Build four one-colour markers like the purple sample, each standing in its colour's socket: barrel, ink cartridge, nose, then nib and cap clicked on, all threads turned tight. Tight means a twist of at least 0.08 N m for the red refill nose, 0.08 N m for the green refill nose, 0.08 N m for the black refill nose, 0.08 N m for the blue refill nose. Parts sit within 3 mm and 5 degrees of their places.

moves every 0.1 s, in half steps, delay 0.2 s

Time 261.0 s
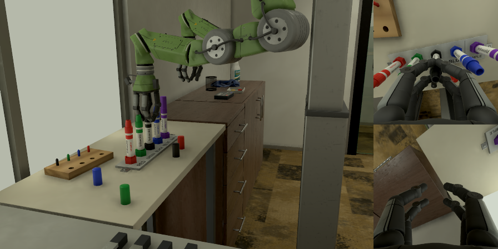C515 R504550639500600500425500434031t519476647i518524646m482523647r482477646e558512590 L466570538500600500553500585000t519505646i518494647m482495646r482505646e528510492

L502500499500592500500i500525485r500476486
L502500496500610500500t500483490i500527484m500525486r500474485
L502500499502616499500t499481489i500530481m500526484r500473483
L502500499502616499500t499479488i500532479m500528482r500471481
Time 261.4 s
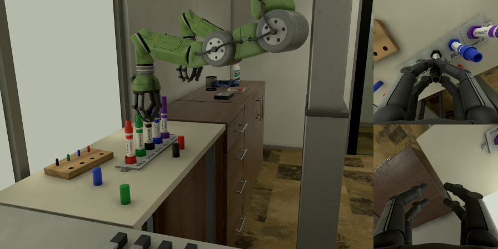C515 R504550639500600500425500434031t519476647i518524646m482523647r482477646e558512590 L466570538500600499585500552000t519504646i518494647m482496645r482504646e528512492

L501498497500616500500
L501498497500616500500
L502500499500616500500
L502500499500614500500
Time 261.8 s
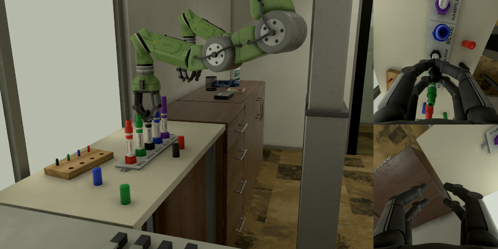C515 R504550639500600500425500434031t519476647i518524646m482523647r482477646e558512590 L466570538500600500594500467000t518503646i518496646m482496645r482504646e528515492

L502498499500616500500
L501498497500616500500t500480488
L501498497502616499500
L501498497502614499500
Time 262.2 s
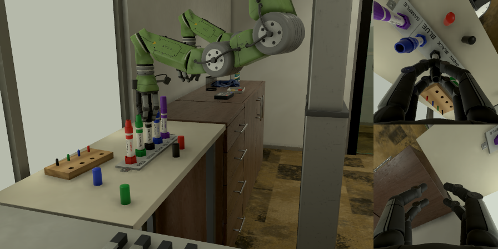C515 R504550639500600500425500434031t519476647i518524646m482523647r482477646e558512590 L466571538500600500535500406000t518503646i518496646m482497645r482504646e527519492

L503500498500614500500
L503500498500616500500
L502500499500616500500
L501500497501616502500
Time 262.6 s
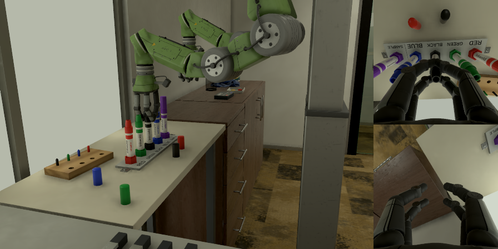C515 R504550639500600500425500434031t519476647i518524646m482523647r482477646e558512590 L466571538500600500450500413000t519503645i518496646m482497645r482504646e527522493

L502498499500616500500
L502498499500616500500
L502500499500614500500t500483490i500529482m500524485r500472483
L502500496500614500500t500487492i500524486m500521488r500475486
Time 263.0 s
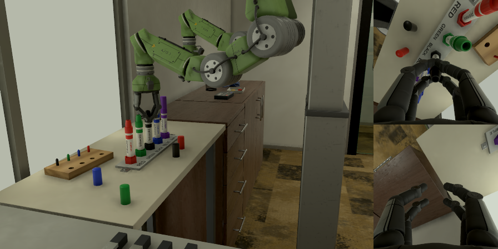C515 R504550639500600500425500434031t519476647i518524646m482523647r482477646e558512590 L466571538500600500401500483000t519503646i518494647m482497645r482506646e526526493

L501498497500616500500t500485491i500528483m500522486r500473483
L501500497500616500500t499487493i500524487m500518490r500477487
L502500499501608502500t499486492i500526484m500521488r500473484e500504500
L502498499501566502500t499487493i500525486m500518490r500476486
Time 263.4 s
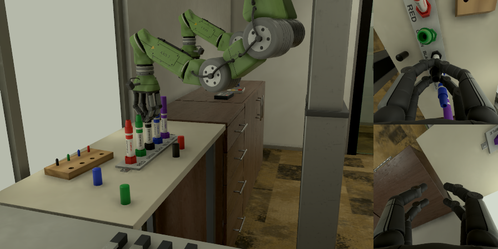C515 R504550639500600500425500434031t519476647i518524646m482523647r482477646e558512590 L466571538500600500424500565000t519502645i518495647m482499644r482506647e525530494

L502498496500522500500t500488493i500524486m500517490r500476486
Li500525486
hold
Lt499487493i500525486m500517491r500475486
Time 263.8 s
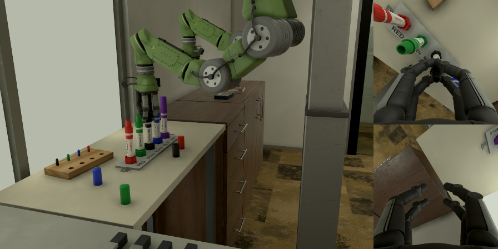C515 R504550639500600500425500434031t519476647i518524646m482523647r482477646e558511590 L466571538500600500456500590000t519503645i518493648m482499644r482507647e526530494

Lt499494496i500515491m500509495r500484491
Lt499509500i500497497m500492500r500502497
Lt500519501i500485499m500480502r500514499
Lt500518502i500483500m500480503r500515500
Lt500512501r500513501
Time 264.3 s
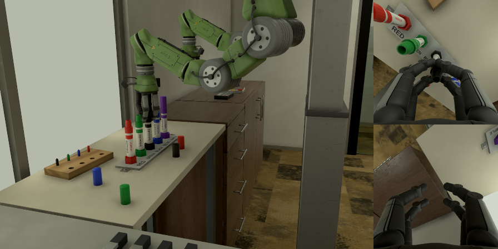C515 R504550639500600500425500434031t519476647i518524646m482523647r482477646e558511590 L466571538500600500456500590000t519507645i518492646m482495644r482509646e526530494

Lm500493501
Li500498500
L502500499500494500500
L502498499500460500500
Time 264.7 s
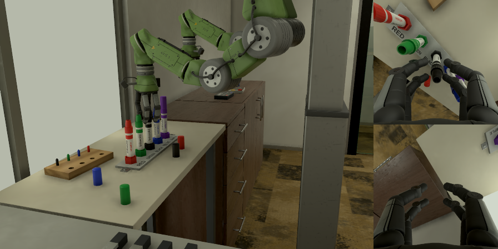C515 R504550639500600500425500434031t519476647i518524646m482523647r482477646e558511590 L466571538500600500456500590031t519523646i518477646m482477647r482523647e526530494

L502498499500422500500
L502498499500406500500
L502498499501402502500
L502500499501402502500
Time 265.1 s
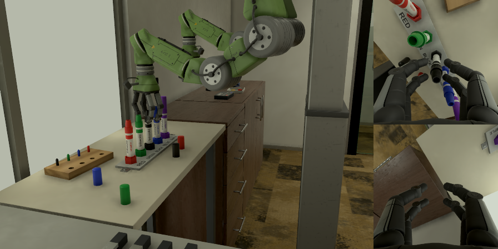C515 R504550639500600500425500434031t519476647i518524646m482523647r482477646e558511590 L466571538500600500425500566031t519523646i518477646m482477647r482523647e526528494

L501500497500410500500e500492500
L501498495500444500500
L500498493
L501498490500498500500
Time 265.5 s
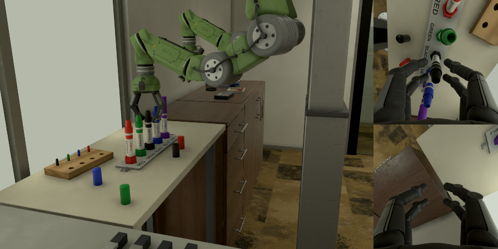C515 R504550639500600500425500434031t519476647i518524646m482523647r482477646e558511590 L466571538500600500400500504031t519523646i518477646m482477647r482524647e527526493

L502500485
L501500483
L501498483
L502498487
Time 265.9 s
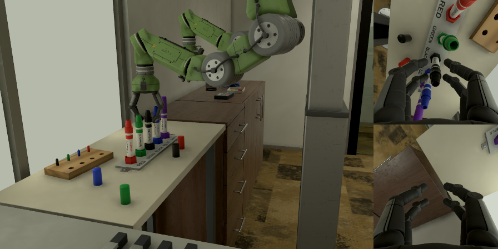C515 R504550639500600500425500434031t519476647i518524646m482523647r482477646e558511590 L466571536500600500400500500031t519523646i518477646m482477647r482524647e527526492

L502500492
hold
hold
hold
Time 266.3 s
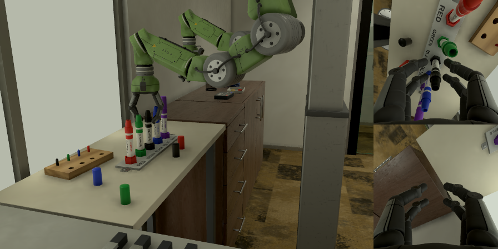C515 R504550639500600500425500434031t519476647i518524646m482523647r482477646e558511590 L466571534500600500400500500031t519523646i518477646m482477647r482524647e528526491

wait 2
Lm500513499r500487499
Lm500520493r500480493
Lm500520492r500480492
Lm500520492r500480492
Lm500520491r500481491
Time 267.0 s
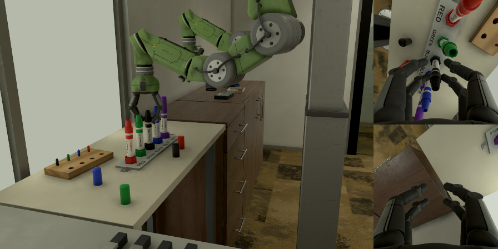C515 R504550639500600500425500434031t519476647i518524646m482523647r482477646e558511590 L466571534500600500400500500031t519523646i518477646m482482647r482518646e528526491

hold
hold
Lr500481492
Lm500519492
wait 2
L499498498500518500500
L495498499500536500500
L493498500502546499500
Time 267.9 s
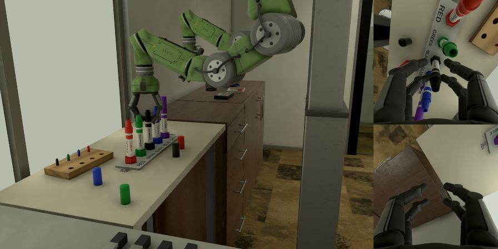C515 R504550639500600500425500434031t519476647i518524646m482523647r482477646e558511590 L466571534500600500400500500031t519523646i518477646m482483646r482517645e528526491

L494498501502550499500
L496498500501550502500
L497498502501546502500
L497498502500542500500
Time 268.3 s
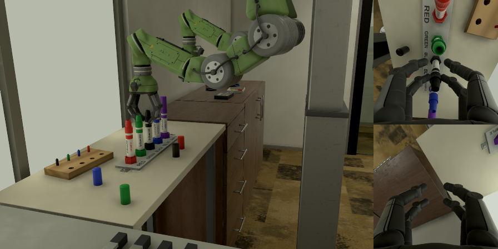C515 R504550639500600500425500434031t519476647i518524646m482523647r482477646e558511590 L465571534501600500405501532031t519523646i518477646m482483646r482517645e526527492

L498498501500538500500
L498498501500530500500
L500498500500522500500
L502498499500512500500
